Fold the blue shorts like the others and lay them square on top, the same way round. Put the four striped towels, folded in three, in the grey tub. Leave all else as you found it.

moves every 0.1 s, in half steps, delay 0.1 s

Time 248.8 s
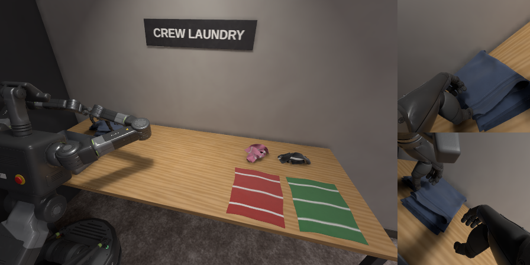C530 R357651528501598521507479598050t515515624i521579625m504579625r488579622l472582609e427619461 L315656555505598517474518405044t515482624i521424625m504423625r487423622l472421610e227605511

L456464459500504500500i500498500l500499500
L456470459499504502500
L462478464499504502500
L470486471
L479488479498502499500
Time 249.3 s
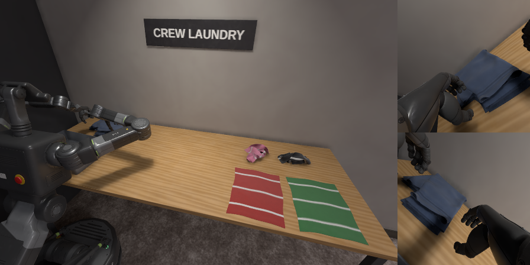C530 R357651528501598521507479597050t515515624i521579625m504579625r488579622l472582609e427619461 L304647545505598517470518406049t515485624i521421625m504421625r487421622l472419610e215603505

L488492487
hold
hold
hold
B500499500
B499496500
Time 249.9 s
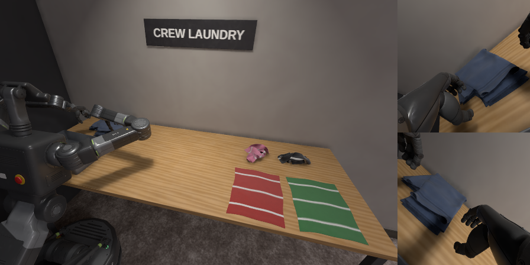C530 R357651528501598521507479598050t515515624i521579625m504579625r488579622l472582609e427619461 L301646542506598516470517406049t515485624i521421625m504421625r487421622l472419610e211603503

B497492500
B496487499
B495482499
B494478499
B492474498
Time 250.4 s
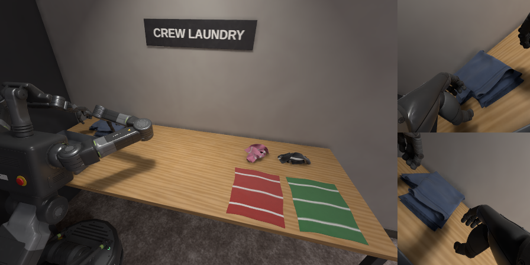C530 R362651525502598521507479597050t515515624i521579625m504579625r488579622l472582609e432619458 L306646540506598516469517406049t515485624i521421625m504421625r487421622l472419610e217603501

B491470498
B490466498
B489462498
B487459498
B486455498
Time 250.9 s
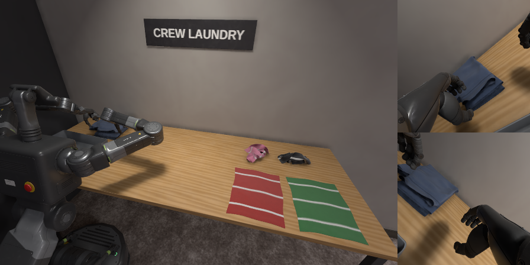C530 R379651516502598521508479597050t515515624i521579625m504579625r488579622l472582609e448619449 L323646531506598516469517407049t515485624i521421625m504421625r487421622l472419610e233603493

B485452497
B484448497
B484445497
B483443496
B482439496
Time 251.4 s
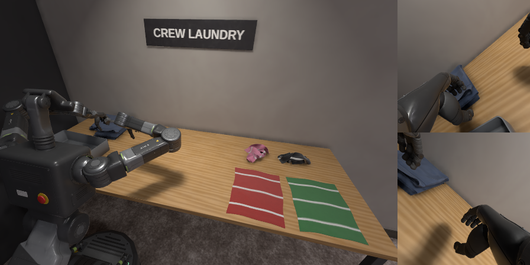C530 R404651501502598521509479597050t515515624i521579625m504579625r488579622l472582609e473619433 L349646516506598516468517407049t515485624i521421625m504421625r487421622l472419610e259603479

B481437496
B481436497
B480434496
B479433496
B479431496
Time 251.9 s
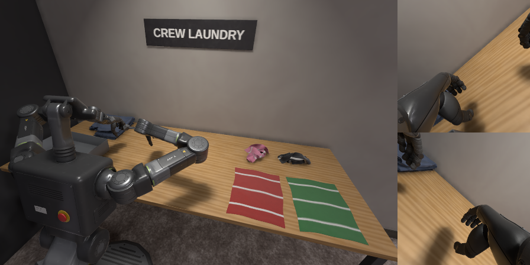C530 R438651482502598521510479597050t515515624i521579625m504579625r488579622l472582609e505619413 L382646498506598516466517407049t515485624i521421625m504421625r487421622l472419610e291603462

B479430496
B479429496
B479430496
B478429496
B478429496
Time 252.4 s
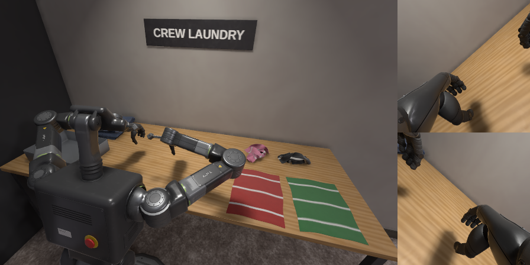C530 R474651460502598521512479597050t515515624i521579625m504579625r488579622l472582609e540619390 L419646477506599516465517408049t515485624i521421625m504421625r487421622l472419610e327603443

B479429496
B479429496
B479430496
B480433496
B480434496
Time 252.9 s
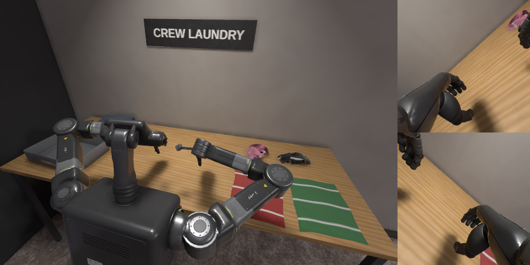C530 R510651437503598521513479597050t515515624i521579625m504579625r488579622l472582609e575619366 L456646455507599516464517408049t515485624i521421625m504421625r487421622l472419610e363603422

B480435496
B481438497
B482440497
B483442497
B483445497
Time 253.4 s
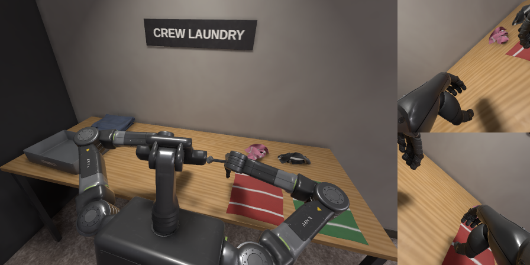C530 R542651416503598521515479597050t515515624i521579625m504579625r488579622l472582609e607619344 L488646435507598516462517409049t515485624i521421625m504421625r487421622l472419610e395603403

B484447497
B485451497
L498498499 B486454497
B488458497
B489462498
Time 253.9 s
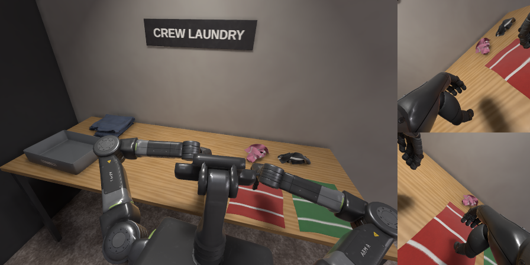C530 R568651399503598521516479596050t515515624i521579625m504579625r488579622l472582609e632619326 L514646418507598516461517409049t515485624i521421625m504421625r487421622l472419610e421603388

B490466498
B490469498
B492473499
B493477499
B495482499
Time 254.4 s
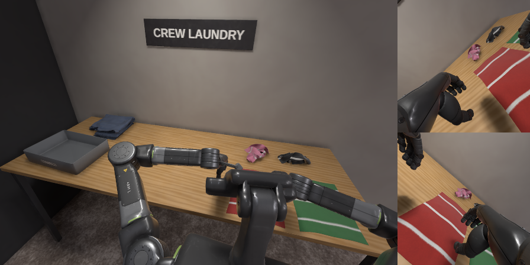C530 R585651387503598521517479596050t515515624i521579625m504579625r488579622l472582609e648619315 L531646407507599516461517410049t515485624i521421625m504421625r487421622l472419610e438603377

B496486499
B497491499
B498496500
hold
hold
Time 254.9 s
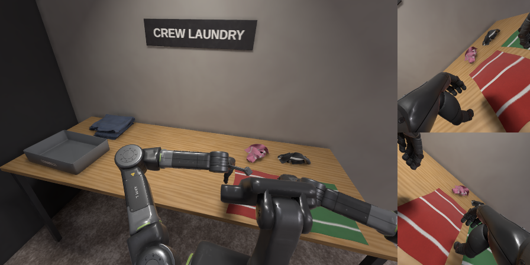C530 R591651383503598521517479596050t515515624i521579625m504579625r488579622l472582609e654619310 L537646403507599516460517410049t515485624i521421625m504421625r487421622l472419610e444603374

hold
hold
hold
R498500493499500502500 L502502491499500502500
R499504489497500500500t500501500i500499500m500499500r500499500l500499500 L506510484t500499500i500501500
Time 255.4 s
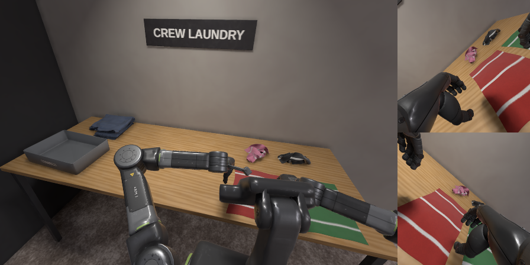C530 R591651383504598521517479596050t515515624i521579625m504579625r488579622l472582609e653619310 L537646403507599516460517410049t515485624i521421625m504421625r487421622l472419610e443603374

R499510483494500500500 L511518475496502502500
R499516480492498501500r500498500l500498500 L513524469493502502500t500498500i500502500m500502500r500501500l500501500
R497522476490498502500t500505500i500497500m500499500r500499500l500499500 L516530463492502503500t500495500i500502500m500501500
R498528475489500501500t500502500i500498500m500498500r500498500l500498500 L517536459493500505500t500498500i500502500m500502500r500502500
R498532475489500501500t500504500i500498500 L519542460493500505500t500497500i500502500l500502500
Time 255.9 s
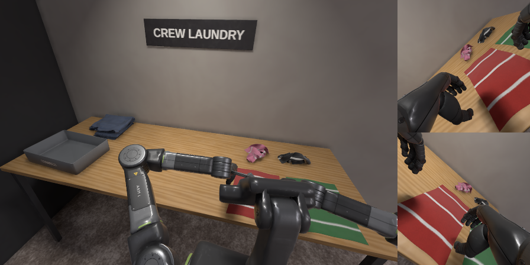C530 R590654379502599515516485597047t515516624i521577626m504578625r488578622l472580609e654620309 L540651397505599511459512410046t515483624i521423625m504422625r487422622l472420610e447604376

R497536476490498502500t500501500m500498500r500498500l500498500 L516544463495502503500t501493499i500504499m500502500r500502500
R497538479492498503500t500503500i500497500 L513544469493502502500t500499500i500501500m500500501l500502500e522510511
R499540483493500502500t500501500i500498500m500498500r500498500l500498500 L511546472t500496500i500503500m500501500r500502500l500502500
R499540486494500500500t500503500i500498500 L508546478496500502500t500503500i500500501m500502500l500501500
R498542487496500499500t500501500m500498500r500498500l500498500 L507548482t500501500i500501500m500503500r500502500l500501500
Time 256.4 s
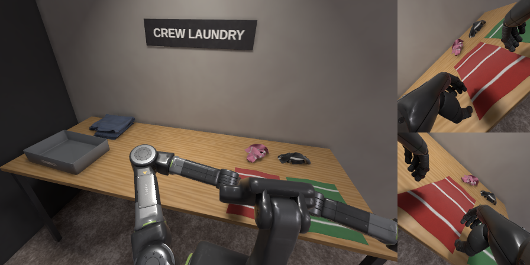C530 R590664374501600507516493598040t515520624i521574626m504575625r488576622l472578609e655624308 L543663388503600506458506409039t515478624i521426625m504424626r487424622l472422610e454607379

R498544493497500500500t500503500i500498500 L504548490l500502500
R498544496t500499500i499500500 L501550493499502502500
R500540497i500501500 L501544496
R500536497i500501500 L500536497500500500500e506518505
R498528499 L498526499e503512503
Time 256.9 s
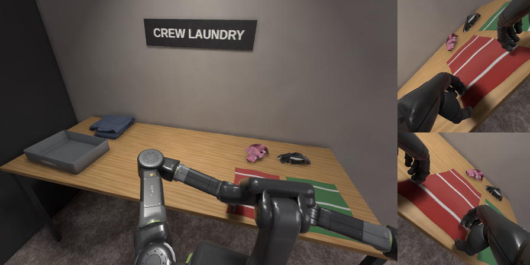C530 R590676372501600504516496599038t515521624i521573626m504573625r488574622l472576609e656630307 L545676386501600504457504410038t515479624i521427625m504426625r487426622l472424610e458614382

R498520499 L498520499e500512503
R498510499 Le502508501
L498506499
hold
hold
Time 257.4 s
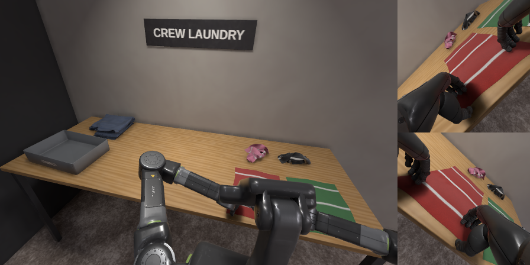C530 R590680372500600505516495599038t515521624i521574626m504573625r488574622l472576609e656632307 L545680386502600504458505410038t515479624i521427625m504426625r487426622l472424610e458616382

hold
Rt501502501i500498500m500498500r500498500l500498500 Lt500499501i500502500m500502500r500502500l501502500
R500504500t501503500m500499500 L499504502t501498500i500501500m500501500
R500506503t501509499i500495499m500497499r500496500l500496500 L500504503t501491499i500505499m500503499r500506500l500505500
R500506506t502519496i500490498m500495499 L500504506t502481496i500509498m500505498r500506500l500505500
R500504506t502522495i500490498m500495499r500496500l500496500 L502504507t502479495i500510498m500506498
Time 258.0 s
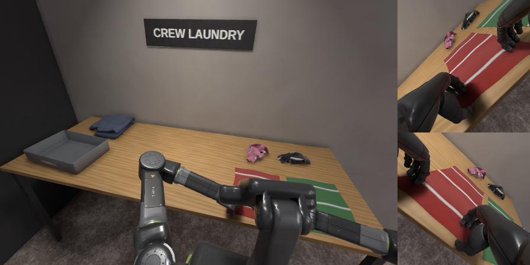C530 R590680372500600504516496599034t515522624i521570625m504571625r488571622l472573609e656632307 L545680386502600503457504410033t515477624i521430625m504429625r487430622l472428610e458616382

R500504506t503527491i499487496m500492498 L502502507t503475492i500512497m500508498r500503500l500503500
R500500503t502522491i499487496m500491498r500494500l501494500 L502498504t502478490i500513496m500509498r500504500l500504500
R499498502t501513495r500494500l501494500 L499498502t502485494m500507499r500505500l500505500
R499496502m500495500r500494500l500494500 L499498502t501490496i499509498m500505500r500505500l500505500
R500496503t501508497i500491498r500495500l500495500 L500498503t501491497i499510498r500504500l500504500
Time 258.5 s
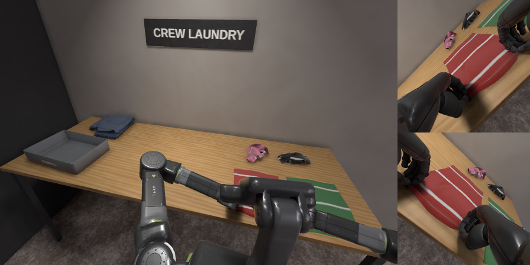C530 R590681374501600504516496599000t517546618i520560623m504560622r488563622l473565609e655632308 L545681388502600504458504410000t517453618i521440623m504441622r487437622l472435610e459616382

R500498506i500490498m500497500r500496500l500496500 L502496504m500503500r500504500l500504500
R500498506r500496500l500496500 L502498504t501491497i500511497m500503500r500504500l500504500
R500498503t501511496i500488497m500497500r500497500l500497500 L502498504t501490496m500504500r500504500l500504500
R500498503r500497500l500497500 Li499512497
R500498503t501516493i500486495m501496499 L502498501t501486494i499514496m500504499r500502500l500502500
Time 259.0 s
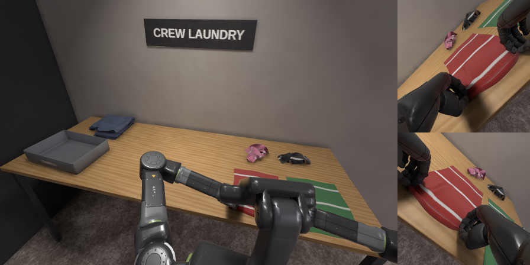C530 R590681375501600505516495599000t517545620i521558624m504556623r488557622l472559609e655632308 L546681389502600504458504409000t517454619i522441624m504443623r487443622l472441610e459616382

R499498504i499485495m501496499r500497500l500497500 L502498504t501484493i499515495m500505498r500502500l500502500
R499498504t501515493 L502498504r500502500l500502500
Rt501514494i499486495r500498500 Lt501486494r500503500l500503500
Rt501513495i499487495r500498500l500498500 Lt501489495i498513495m500504499
Rt501515494i499485495m500496499 Lt501486494i498514495m500505499
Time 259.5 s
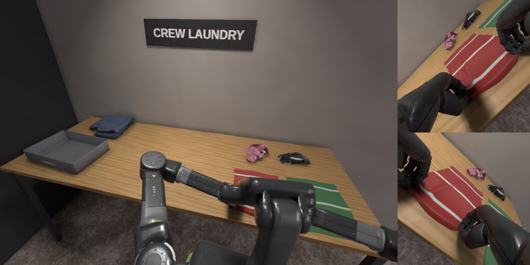C530 R590680376501600505516495599000t517546620i521558625m505555623r488554622l472556609e655632309 L546680390502600504458504409000t517454620i522442625m504445623r487447622l472445610e459616382

Rt502521490i499482493m500494498 L500500500t502480490i498518493m501507498
R500498500t502522488i499480492m500493497r500499500l500499500 Lt503478488i499519492m501507497
Rt502523488m500492497r500498500l500498500 Li500520492r500501500l500501500
R500500500i497480492 Lt504477488m500507497
hold
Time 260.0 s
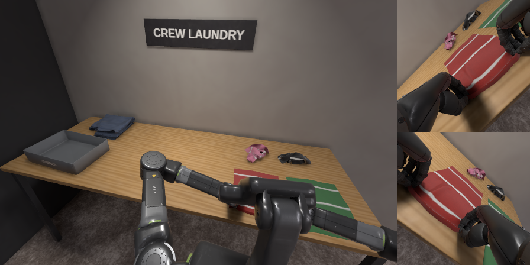C530 R590680376501600505516495599000t517547621i523557626m504554624r488552622l472554609e655632309 L547680390502600504458505410000t516454620i521442625m504446624r487448622l472446610e459616382

Rt503523487m501492496r500499500 Lr500501500l501501500
Rr500498500l500499500 Lt503478488i495518492m501508496r500502500l500502500
hold
Rm500491496 Li495519492
hold
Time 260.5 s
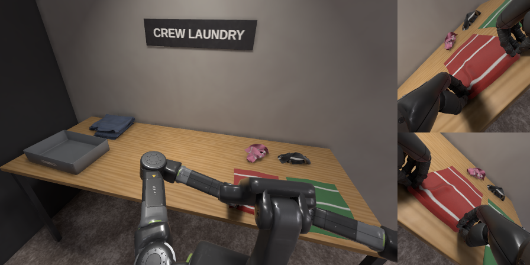C530 R591680376501600505516495599000t517548621i527554625m505554624r488549622l472552609e655632309 L547680390502600504458505410000t515452620i523443625m504446624r487450622l472448610e459616382

hold
L497500500t505478488i500520491
hold
R500498500 L497498500
R500494503497500500500 L497496503499500502500m501509496
R502490504l501499500 L500490506497500500500i500521491
R503486508497500500500 L502486510496500502500
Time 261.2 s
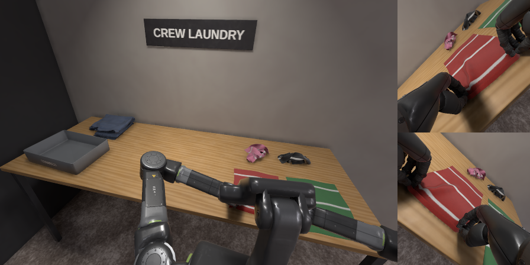C530 R590680377500600504516496599000t517548621i527554625m504553624r488549622l472551609e655632309 L547680390501600504457504410000t514451620i520443626m504446624r487450622l472448610e459616382

R504482511494500500500 L502482513495500503500
R504478514493500502500 L502478515495500503500
R504478517492500501500 L504476517495500503500
R505476518493500499500 L504476517495500503500
R505476515494500500500 L505478515493500502500e507484498
